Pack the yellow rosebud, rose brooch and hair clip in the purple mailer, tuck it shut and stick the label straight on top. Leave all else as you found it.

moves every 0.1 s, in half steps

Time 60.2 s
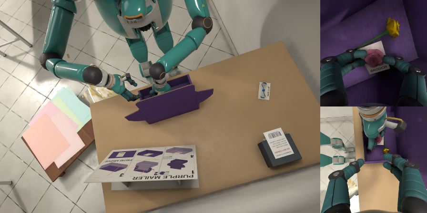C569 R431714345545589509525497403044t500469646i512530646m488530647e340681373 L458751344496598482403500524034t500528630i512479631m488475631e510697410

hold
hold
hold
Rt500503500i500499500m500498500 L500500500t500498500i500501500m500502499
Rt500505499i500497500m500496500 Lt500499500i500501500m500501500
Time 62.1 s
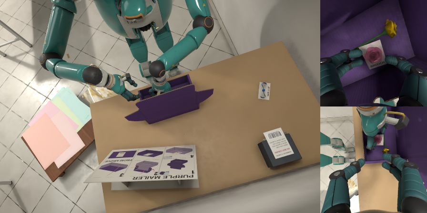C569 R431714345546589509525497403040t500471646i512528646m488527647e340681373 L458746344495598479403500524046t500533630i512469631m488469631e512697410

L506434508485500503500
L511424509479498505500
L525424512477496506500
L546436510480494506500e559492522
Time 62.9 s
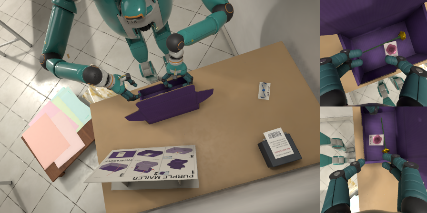C569 R431714345546589509525497403040t500471646i512528646m488527647e340681373 L481725348494590457401499511046t500533630i512469631m488469631e533695422

L606496509496486501500e564490553
L605498508497486502500e560486556
L607500507497486502500e556486556
L608504508498488501500
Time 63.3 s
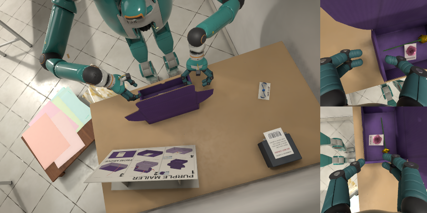C569 R431714345546589509525497403040t500471646i512528646m488527647e340681373 L504725350497589454400498501046t500533630i512469631m488469631e546693434

L609506510499490498500
L608504508499490498500
L607508507500492500500
L605510508500494500500
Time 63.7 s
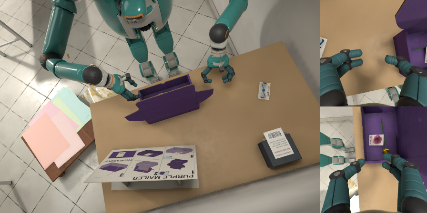C569 R431714345546589509525497403040t500471646i512528646m488527647e340681373 L527726352500589454400498495046t500533630i512469631m488469631e554690446

L606512509502494499500
L606514509e525476536
L606516509503496501500e523476530
L606518509504496499500e518480522
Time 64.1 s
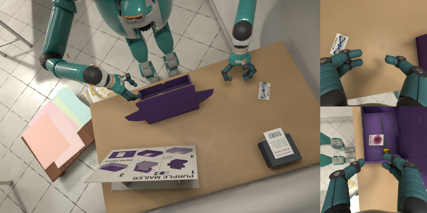C569 R431714345546589509525497403040t500471646i512528646m488527647e340681373 L550730355502589455400498492046t500533630i512469631m488469631e560685454

L604520511506498498500e512484514
L604518511506498498500e508484509
L597518511506498498500e506486501
L588516508
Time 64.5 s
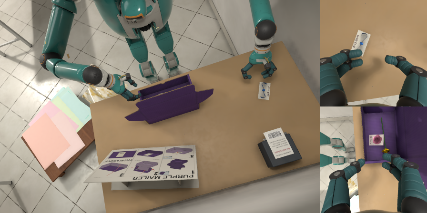C569 R431714345546589509525497403040t500471646i512528646m488527647e340681373 L572734358503591460400499491046t500533630i512469631m488469631e562682456

L567510505503498498500
L547508504
L527504503502498499500
hold
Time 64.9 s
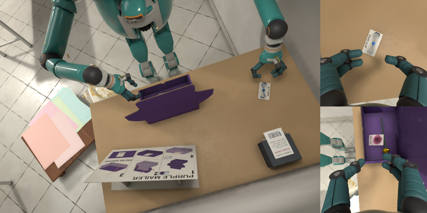C569 R431714345546589509525497403040t500471646i512528646m488527647e340681373 L581735359504592461401500490046t500533630i512469631m488469631e562681455

hold
hold
L500510493504500499500t500496500i500505500m500505500
L501520484510500500500
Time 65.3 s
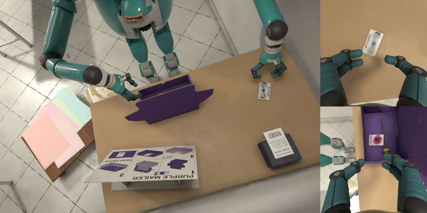C569 R431714345546589509525497403040t500471646i512528646m488527647e340681373 L581736358504593463401500490042t500531630i512471631m488471631e562681453

L502532472516502501500i500505500m500505500
L504542463520502501500i500501500m500501500
L503550462521502502500t500497499i500502499m500501499
L501550466518500502500t500497500i500503500m500503500
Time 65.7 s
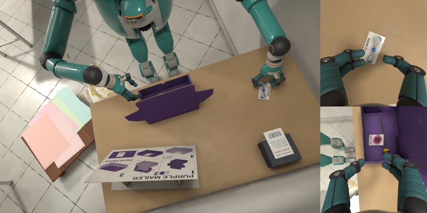C569 R431714345545589509525497403040t500471646i512528646m488527647e340681373 L581746351501597476400499491036t500527629i512475631m488475630e555681437

L500546478512500499500t500500499i500501500m500501500
L500540490506500498500t500499499i500503499m500502500
L503532498t500500499i500501500m500501500
L502526499t500498499i500502499m500502499
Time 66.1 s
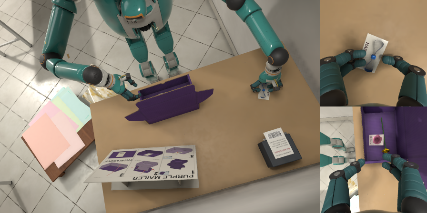C569 R431714345545589509525497403040t500471646i512528646m488527647e340681373 L581754349502598481400500491033t500526629i512477630m488476630e547681426

L502518499t500498501i500500501m500501500
L500512500t500499500i500501500m500501500
Lt500499501i500500501m500500501
L500504500
hold
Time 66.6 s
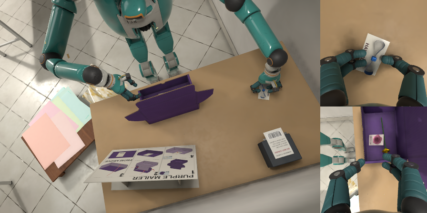C569 R431714345546589509525497403040t500471646i512528646m488527647e340681373 L581756349502598481400500491030t500525629i512477631m488478629e546682425

Lm500499502
Lt500496500i500505499m500503501
L500502500t500495500m500504501
L500500500t500495500i500506500
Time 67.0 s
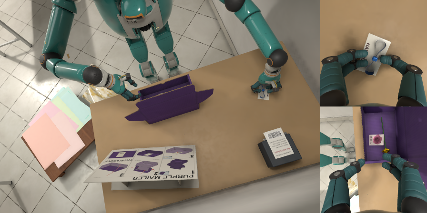C569 R431714345546589509525497403040t500471646i512528646m488527647e340681373 L581756349502598481400500491023t500521630i512481630m488482629e546682425

Li500505500m500504501
Lt500497500i500505500m500504501
L498500501t500497500i500505500m500504501
Lt500499500i500505500m500504501
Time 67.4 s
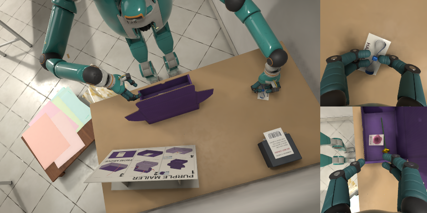C569 R431714345546589509525497403040t500471646i512528646m488527647e340681373 L581755349502598481400500491014t500518630i512487631m488486630e546682425

Lt500502500i500505500m500504501
Li500505500m500500501
Li500505500m500499500
Li500505500
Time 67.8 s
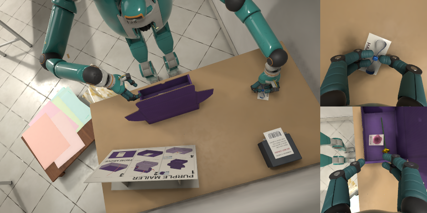C569 R431714345546589509525497403040t500471646i512528646m488527647e340681373 L581755349502598481400500491013t500520630i512493631m488487630e547682425

Lt500496499i500500499m500501500
Lt500495498i500500498m500503499
Li500499499
Lt500497499i500501500
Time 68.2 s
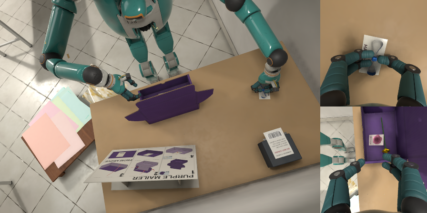C569 R431714345546589509525497403040t500471646i512528646m488527647e340681373 L581756349502598481400500491008t500516628i512493629m488489630e546682425

Lm500502500
L502496499
L500490500t500498500i500502500
L497478499
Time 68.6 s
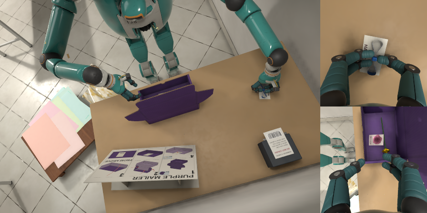C569 R431714345546589509525497403040t500471646i512528646m488527647e340681373 L581754349502598480400500491007t500515629i512493630m488490630e547682425

L491466501498502501500i500502499m500502500
L476458500497508502500i500503499
L458458502492514503500t500498499
L433464502487520506500
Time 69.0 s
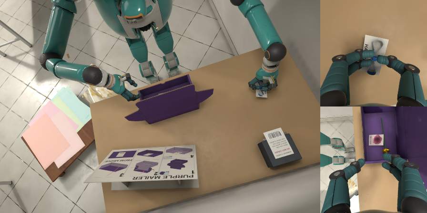C569 R431714345546589509525497403040t500471646i512528646m488527647e340681373 L575745349499597476400499498006t500515629i512494631m488490631e552682432

L416470505484524509500e527514557
L404474505483526507500i500502498m500503498
L401476508483526507500i500503498
L400474510483526507500
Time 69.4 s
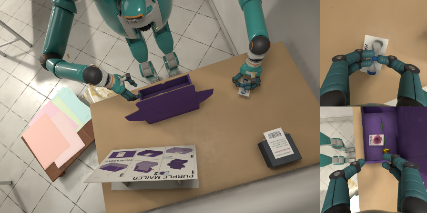C569 R431714345546589509525497403040t500471646i512528646m488527647e340681373 L554740349489593465402495517006t500515629i512494631m488490630e556686443

L403472514482526505500m500502499
L402470516485524503500t500497499
L403468518488522504500
L402468519489520502500t500498499
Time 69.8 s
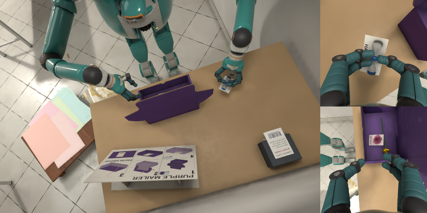C569 R431714345546589509525497403040t500471646i512528646m488527647e340681373 L533733352481589458406496534006t500515629i512494631m488490631e557689450

L402470519493518500500
L403472518494514499500t500498500
L403472514496512498500
L399476509498510497500e482504466
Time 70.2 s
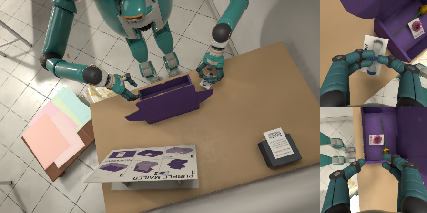C569 R431714345545589509525497403040t500471646i512528646m488527647e340681373 L512726355478587456410500544006t500515630i512494631m488490631e555691449

L399480504501508497500e475506454
L398484497502506499500
L398492493
L409492488502504499500
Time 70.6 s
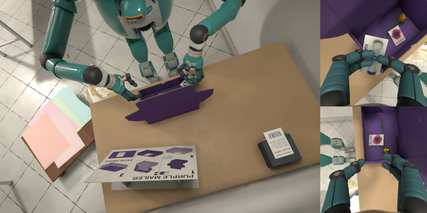C569 R431714345545589509525497403040t500471646i512528646m488527647e340681373 L490723354478588457412500547006t500515630i512494631m488490631e548693437

L424496489
L446498489
L465500492501502502500
R500500500 L483502497
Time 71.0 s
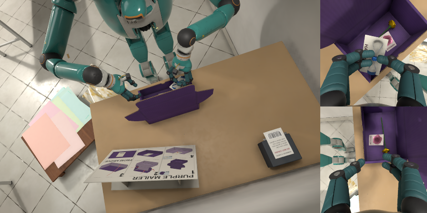C569 R431714345545589509525497403040t500471646i512528646m488527647e340681373 L479723352477588459413500549006t500515630i512494631m488490631e541695429

L494500499500500500500
hold
hold
L499510496503500498500
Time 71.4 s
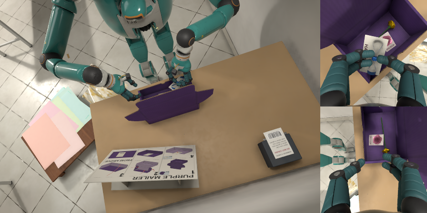C569 R431714345546589509525497403040t500471646i512528646m488527647e340681373 L479723352477588459412500548006t500515630i512494631m488490631e540695429

L499520491507500495500
L495536486513500494500
L494552485518500490500
L494568487521500488500
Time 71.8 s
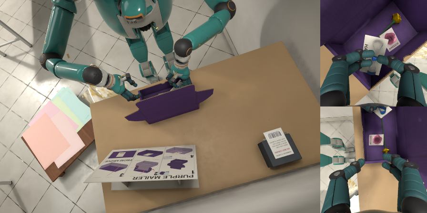C569 R431714345545589509525497403040t500471646i512528646m488527647e340681373 L478733349482593469413500548006t500515630i512494631m488490631e536695424

L496576491521500488500
L498576494519500489500
L499566496515500490500e472502480
L499550498510500493500
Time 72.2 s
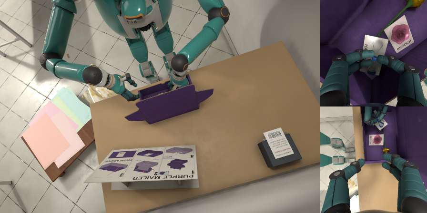C569 R431714345545589509525497403040t500471646i512528646m488527647e340681373 L478748348490598482413500549006t500515630i512494631m488490631e529696419

L500536500505500497500
L498522501
L500512500502500499500
hold
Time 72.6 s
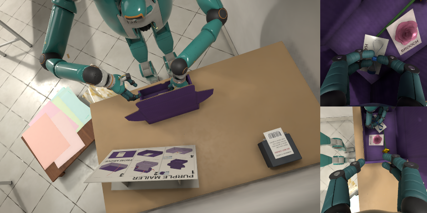C569 R431714345546589509525497403040t500471646i512528646m488527647e340681373 L478752349491598484413500549006t500515630i512494630m488490631e527697419

L500502500
hold
hold
hold
Rt500502500i500498500m500499500 Lt500498499i500502499m500501500
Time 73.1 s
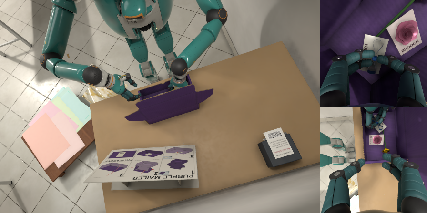C569 R431714345546589509525497403039t500471646i512528646m488527647e340681373 L478752349491598483413500549006t500515630i512494630m488490631e527697419

Rt500503500m500497500 Lt500499500i500501500
Rt500502500i500499500m500499500 Lt500501500i500499500m500499500
Ri500499500 Lt500502500i500498500m500498500
Lt500503500i500496500m500497500
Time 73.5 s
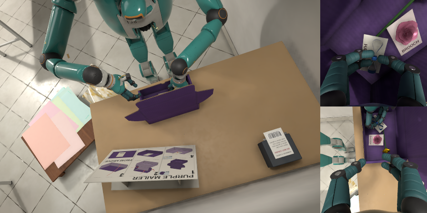C569 R431714345546589509525497403036t500473646i512526646m488526647e340681373 L478752349491598484413500549009t500517630i512493630m488489631e527697419

Lt500504500i500495500m500496500
L500498500t500506500i500488500m500492500
Lt500503499
hold
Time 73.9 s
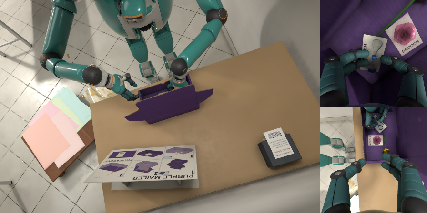C569 R431714345546589509525497403036t500473646i512526646m488526647e340681373 L478752349491598484413500549023t500522630i512482630m488482631e527697419

hold
hold
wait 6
L500496500
L501490502
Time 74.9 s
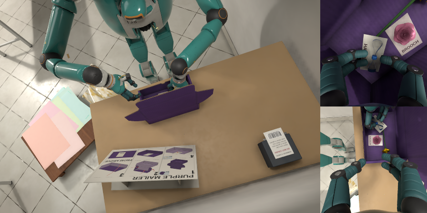C569 R431714345546589509525497403036t500473646i512526646m488526647e340681373 L478752349491598484413500549024t500522629i512480630m488480631e527697419

L502476503497500502500
L502464503495500503500
L503446505489500505500
L503428508484500509500
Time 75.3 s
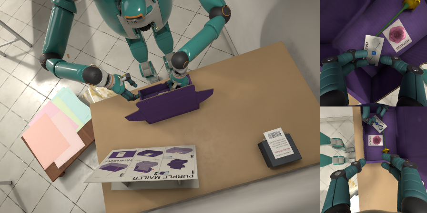C569 R431714345546589509525497403036t500473646i512526646m488526647e340681373 L478742349488597477413500549024t500522629i512480630m488480631e530696420

L502418511482500510500
L497414509482500512500
L492424510485500510500
L488440511488500508500e517486503
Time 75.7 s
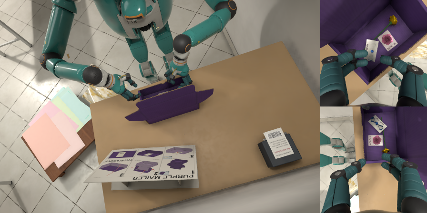C569 R431714345546589509525497403036t500473646i512526646m488526647e340681373 L477725351481592466413500548024t500522629i512480630m488480631e537694424

L488458508493500505500
L492474506497502502500
L495490503
L498498501500500500500
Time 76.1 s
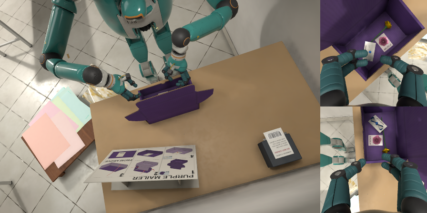C569 R431714345546589509525497403036t500473646i512526646m488526647e340681373 L476720352479591463413500549024t500522629i512480630m488480631e538692423

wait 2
Lt500500502i500499502m500499501
Lt500509509i500490509m500490508
Lt500528517i500471516m500471516
Lt500544514i500456514m500456514
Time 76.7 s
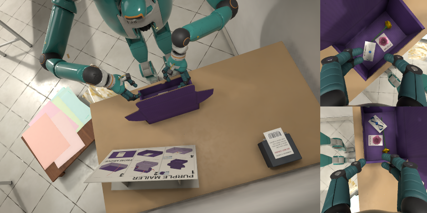C569 R431714345546589509525497403036t500473646i512526646m488526647e340681373 L476720352479591463413500549061t500540644i512461644m488461644e538692423

Lt500538507i500462507m500461507
Lt500526500
Lt500513498i500487498m500487498
hold
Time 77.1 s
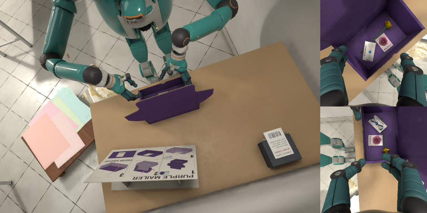C569 R431714345546589509525497403036t500473646i512526646m488526647e340681373 L476720352479591463413500549126t500574646i512429647m488428647e538692423

hold
R498492494501500494500 L505492504497502502500t500493500i500507500m500507500
R497480485502500489500 L512482506495506506500t500488500i500512500m500512500
R495466475503500483500 L521466510492510510500t500489500i500511500m500511500
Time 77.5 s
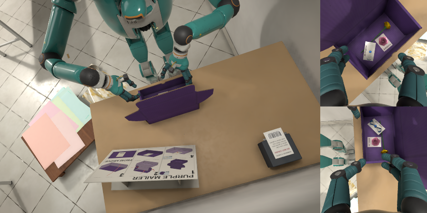C569 R430711343550586510524497403036t500473646i512526646m488526647e339681374 L477717353475589462414498551112t500565646i512436647m488436647e540692425

R496454466506498477500 L527452511489514512500t500491499i500510499m500511499
R492442457507498471500 L536442514484518516500t500493500i500511500m500511500
R490432451508498465500 L542434512481522518500t500494500i500511500m500511500
R488428450508498463500 L546430510482522520500t500494500i500512500m500512500
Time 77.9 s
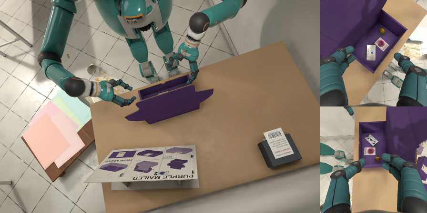C569 R429698334568572515525497403036t500473646i512526646m488526647e338680374 L485704356460580456422496563090t500557646i512449647m488449647e548690434

R488430450508498463500 L548430506482522520500t500494500i500511500m500512500
R486440451508498465500 L549432498482522520500t500493500i500512500m500512500
R487448453508498465500 L550436488483522521500t500492500i500512500m500512500
R494462453509498464500 L549442476483524521500t500491500i500512500m500512500
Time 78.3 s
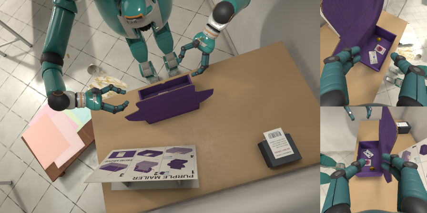C569 R427685323584550521526497403036t500473646i512526646m488526647e341680372 L495689355441567454435494575067t500548646i512463647m488464647e555687442

R502472450509498464500 L549448466483524521500t500491500i500512500m500512500
R511482449508498470500 L546460454485524520500t500491500i500505500m500505500
R516486453507496475500 L540472446485524520500t500489500i500506500m500505500
R517490464506498481500 L534482443485524520500t500488500
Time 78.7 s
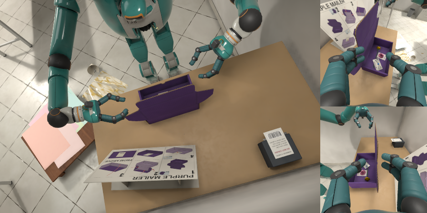C569 R430680313592530526528497404036t500473646i512526646m488526647e352680368 L504681345424551459450495586047t500536646i512472647m488472647e552686436

R511492478504500488500 L529490446485522520500t500495500i500501500m500501500
R505496489501500494500 L523494452483522521500t500496499i500504499m500504499
L518498463483520521500t500496500i500501500m500501500
L513500474485518517500t500496499i500502499m500502499
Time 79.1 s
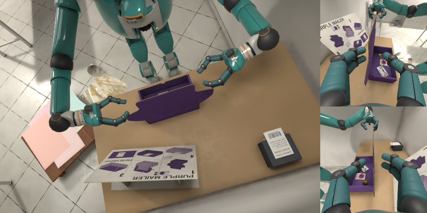C569 R431679311593526526528497404036t500473646i512526646m488526647e356679366 L509680336412534468465499594038t500529646i512475646m488475646e546684425

L511498480489516515500t500495499i500503499m500503499
L508498487491512511500t500498500i500499500m500499500
L504500492495506506500
L502500496498502504500
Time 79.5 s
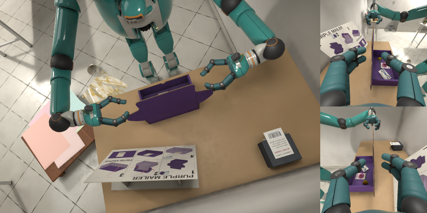C569 R431679311593526526527497404036t500473646i512526646m488526647e356679366 L510679334407526473472502596035t500527645i512475646m488475646e542681419

R500500500
L500500500500500500500
hold
L498500501
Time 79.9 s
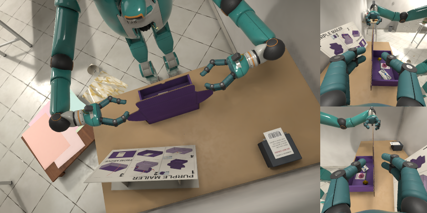C569 R431679311593526526527497404036t500473646i512526646m488526647e356679366 L510679334407526473473502596036t500527646i512474646m488474646e542681419

R509502503 L491504497
R520506508499500498500 L478506493499500498500
R533510513 L463510489497502499500
R543512517497502499500 L452514487
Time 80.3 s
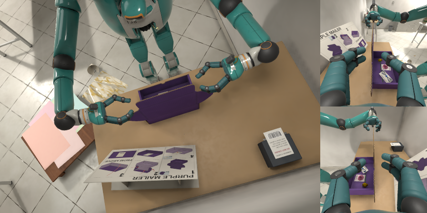C569 R436681313593526526527496404036t500473646i512526646m488526647e357681367 L504681332407526473473504596036t500527646i512474646m488474646e540682418

R547514516 L449514486497500499500
R542514512 L455512487
R533508509 L467508491
R521506505 L479506495
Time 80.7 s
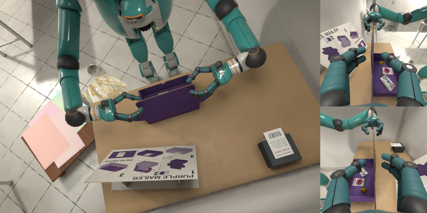C569 R444683316593526525527496404036t500473646i512526646m488526647e359685368 L496683330407526473473505596036t500527646i512474646m488474646e536686417

R508502502 L491504497
hold
L500500500
hold
Rt500504500i500496500m500496500 Lt500496500i500504500m500504500
Rt500505500m500495500 Lt500495500
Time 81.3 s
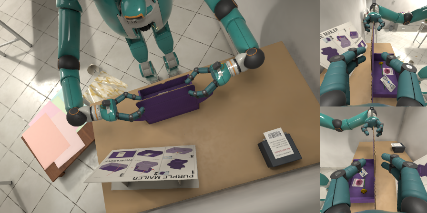C569 R445683316593526525527496404034t500474646i512525646m488525647e360685368 L495684329407526473473505596034t500526646i512475646m488475646e535686417

Rt500505500i500496500m500495500 Lt500495500i500504500m500504500
Rt500505500i500496500m500495500 Lt500495500i500504500m500504500
Rt500505500i500496500m500495500 Lt500495500i500504500m500504500
Rt500505500i500496500m500495500 Lt500495500i500504500m500504500
